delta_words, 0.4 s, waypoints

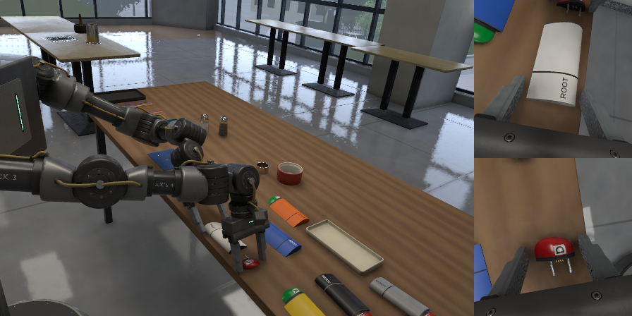R 79 632 711, 20 94 -27, -79 0 -61, 63. L -18 632 850, 44 70 -56, -79 0 -61, 71. Camera 647, 3 45 89, 100 -7 0

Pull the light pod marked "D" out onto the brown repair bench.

R up 15 L left 1 up 15 away 1 tipaway 0 open 1
